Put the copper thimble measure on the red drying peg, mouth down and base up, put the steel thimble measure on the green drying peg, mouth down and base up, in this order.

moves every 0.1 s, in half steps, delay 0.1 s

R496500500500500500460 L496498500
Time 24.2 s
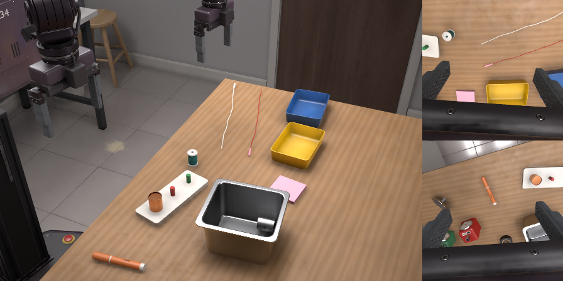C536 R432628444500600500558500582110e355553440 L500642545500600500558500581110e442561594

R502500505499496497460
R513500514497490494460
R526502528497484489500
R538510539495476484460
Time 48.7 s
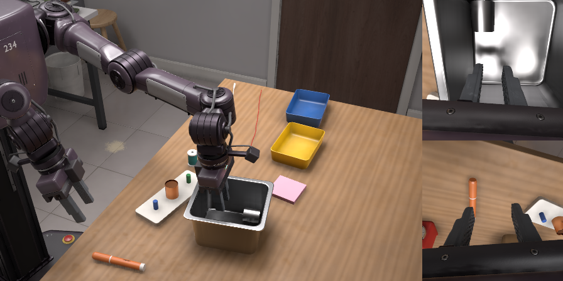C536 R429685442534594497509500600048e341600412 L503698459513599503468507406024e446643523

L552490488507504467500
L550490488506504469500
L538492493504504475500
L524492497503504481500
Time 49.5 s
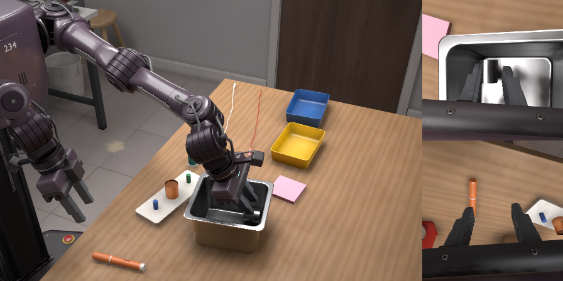C536 R429685441534594497509500600048e341600412 L520696454546588510469527409024e445641521

hold
L502504508500494500500
L508512514500490500500e489492487
L508518515500490500500e492508493
L507524517e497518501
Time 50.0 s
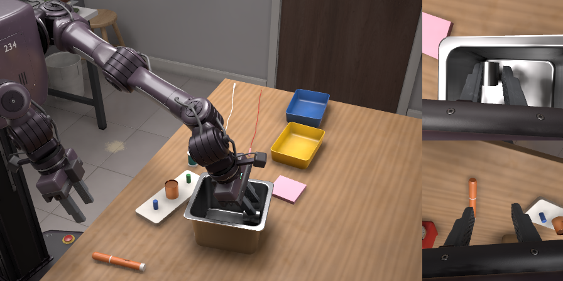C536 R429685441534594497509500600048e341600412 L521697455546588512473527408024e444640520

L501524514e496518500
L500522513499498497500
L496518511
L496514511500500500500
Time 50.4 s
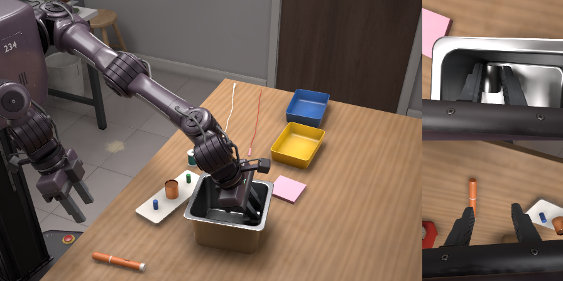C536 R429685442534594497509500600048e341600412 L523702457545588514475527407024e444645521

L495508509
hold
L489508503495500502500
L482506499489500503500
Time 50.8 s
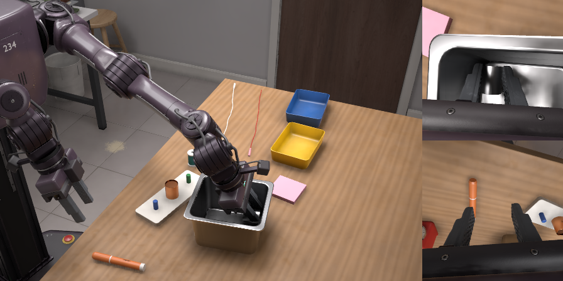C536 R429685442534594497509500600048e341600412 L523704457546588514476527407025e444645521

L481506489483500507500
L484506480480500507500
L486506472476500507500
L488506471475500509500
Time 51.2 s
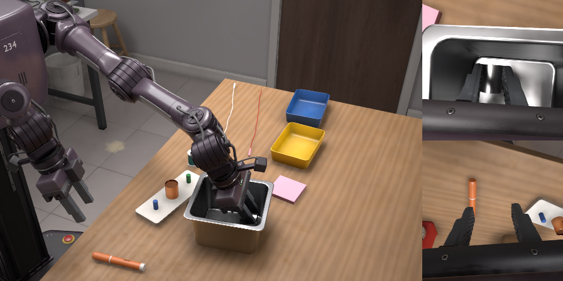C536 R429685442534594497509500600048e341600412 L520704454543590504476516404025e445651525

L491506479480500507500
L492506486486500504500
L493506496492500502500
hold
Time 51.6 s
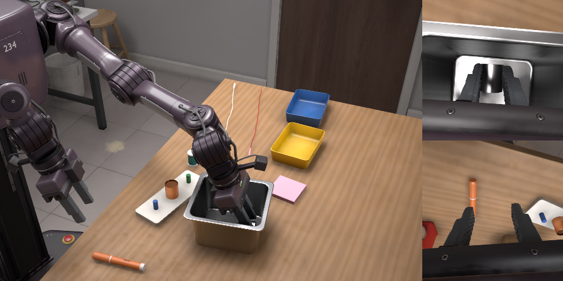C536 R429685441534594497509500600048e341600412 L519704449540591491476501403025e445653526

hold
L496502503499500502525
L496500503
L496496503500498500500
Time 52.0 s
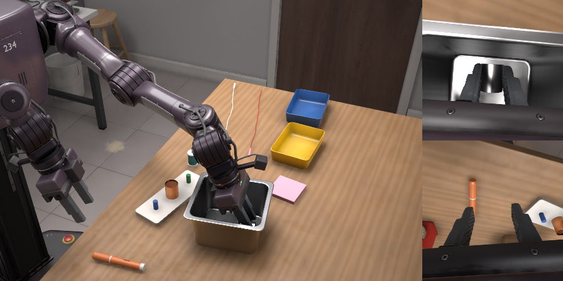C536 R429685442534594497509500600048e341600412 L519704448539591489476499403025e445654526

L495494504
L495494504
hold
L495504504
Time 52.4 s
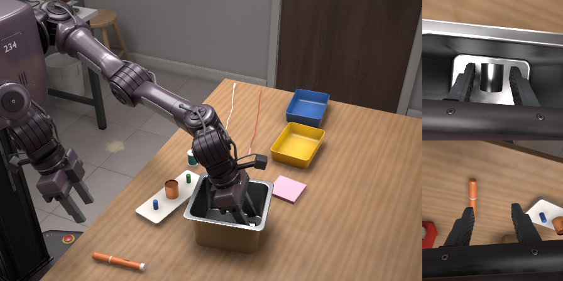C536 R429685441534594497509500600048e341600412 L519703448540591490476500403050e445654527

L495512504
L495520504
L494520503
L494518503
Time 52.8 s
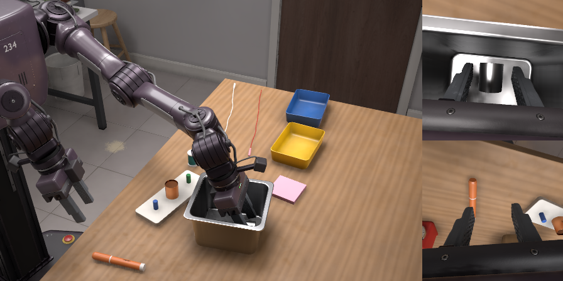C536 R429685442534594497509500600048e341600412 L519706449540591490477499403050e445655527

L495514504
L495508504
hold
hold
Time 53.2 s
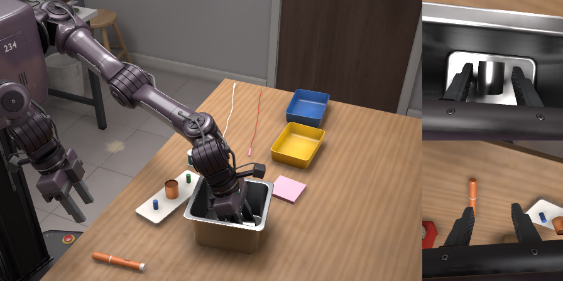C536 R429685442534594497509500600048e341600412 L518710448539591490476499403050e445656527

L497498505500500500460
L497498505500500500460
L498498504500500500460
L496496503
L495496504500500500460
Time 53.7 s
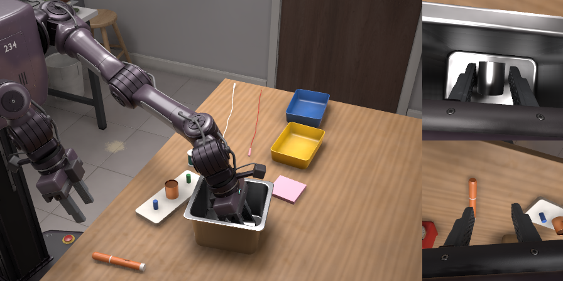C536 R429685442534594497509500600048e341600412 L518710448539591490476500403035e445656527

L495498504500500500490
L497498505500500500490
L498498504500500500490
hold
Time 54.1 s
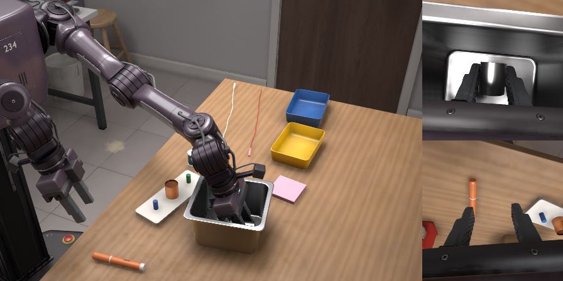C536 R429685442534594497509500600048e341600412 L518710448539591490476500403032e445656527

hold
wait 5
L496498503
hold
hold
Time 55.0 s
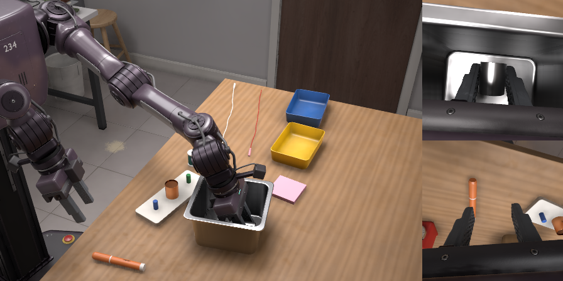C536 R429685442534594497509500600048e341600412 L518710448539591490477500403032e445655526

hold
R499496502 L497494505
R499486502e504488500 L497484505e499484497
R499470502e504472500 L497470505e497468496
R498458504e504462500 L495456504e498454495
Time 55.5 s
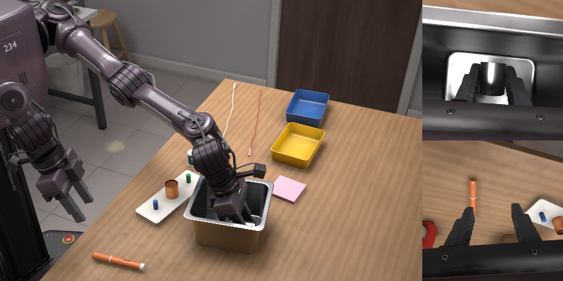C536 R429684441534594497509500600048e341599412 L518709448539591490477500403032e444654526

R498448504e502458501 L495446504e500450496
R498448504e502460501 L495448504e500450496
R498456504e504462500 L495456504e500450496
R499462502e506462501 L498460504e498450495
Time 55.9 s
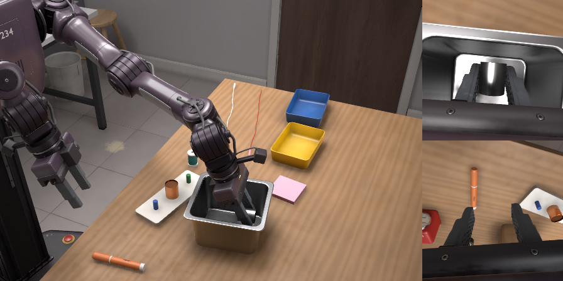C536 R429673442534594497509500600048e340590412 L518698448539591490476500403032e445646526

R499462502e506462501 L498460504e498452495
R499460502e504464500 L495460504e498454495
R498462504e504464500 L495460504e500454496
R498464504e506466501 L497462505e500454496
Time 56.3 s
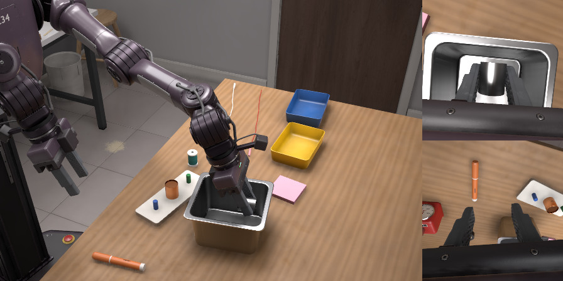C536 R429665441534594497509500600048e340581412 L518690448539591490476500403032e445637526

R498464504e507466499 L497462505e498456495
R499460502e505464498 L497460505e498452495
R499464502e507462499 L495464504e498450495
R499476502e509470500 L495474504e498456495
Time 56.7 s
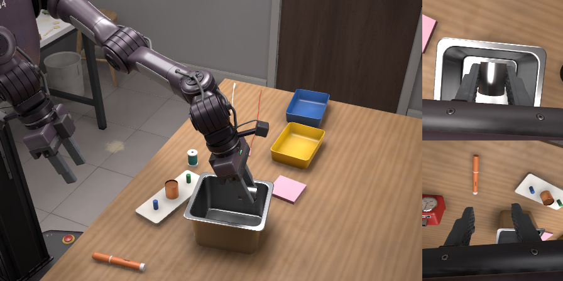C536 R429657441534594497509500600048e340573412 L518681448539591490477500403032e444629526

hold
hold
hold
hold
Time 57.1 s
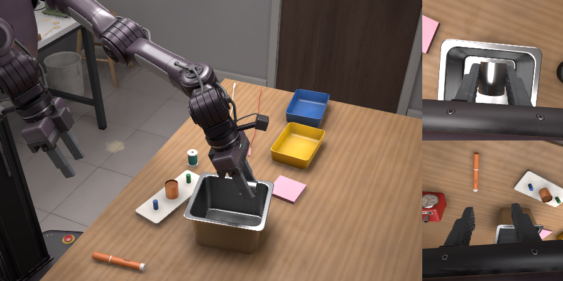C536 R429654441534594497509500600048e341569412 L518679448539591490477500403032e444624526

R498496504
L496496507
L495496513497510501500
L494496524497522501500
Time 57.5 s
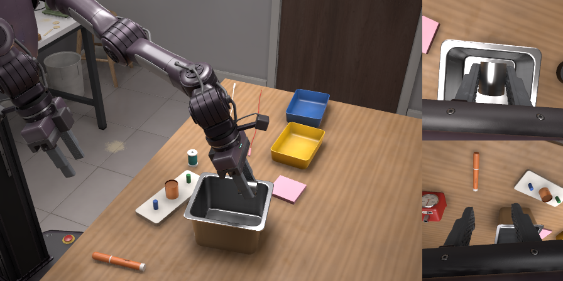C536 R429654441534594497509500600048e341569412 L518678448539591490476500403032e444624526

L494496536500534500500
L491494545500544500500
L490496552500548500500
L490496556500550500500
